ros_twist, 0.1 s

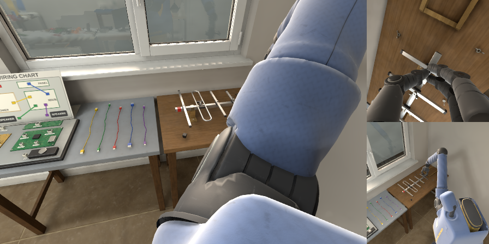R 136 -1052 126, 22 -11 -97, -86 45 -25, 0, tips 0 -9 174, 15 9 177, -15 7 177. Base. Head -63 40. Camera 89 -86 653, 35 -68 -64, -89 -45 0

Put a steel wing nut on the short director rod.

twist: {linear: {x: 0.000, y: 0.000, z: -0.018}, angular: {x: 0.00, y: 0.00, z: 0.00}}
gripper: {position: 0.000}
thumb: {thumb_x: 0.000, thumb_y: 0.000, thumb_z: 0.000}
index: {index_x: 0.000, index_y: 0.000, index_z: 0.000}
middle: {middle_x: 0.000, middle_y: 0.000, middle_z: 0.000}
cmd_vel: {linear: {x: 0.000, y: 0.000}, angular: {z: 0.00}}
head: {pan: 0.00, tilt: 0.00}
